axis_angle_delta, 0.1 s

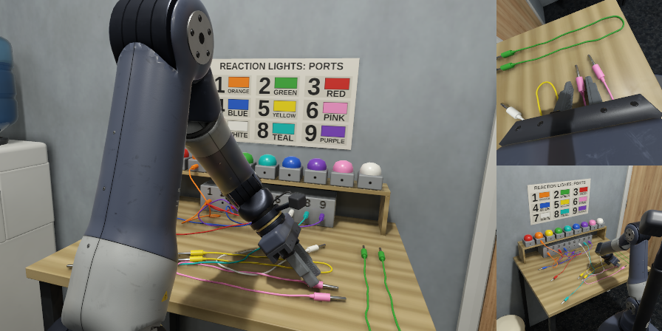R 421 -181 844, -1 -68 -73, -100 1 0, 26. Base. Camera -175 -219 1175, 94 28 -20, 29 -96 3

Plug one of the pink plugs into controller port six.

position: 0.0 0.0 -0.7; rotation: -0.02 -0.04 -1.00 0.5; gripper: 0.0
base: 0.0 0.0 0.0
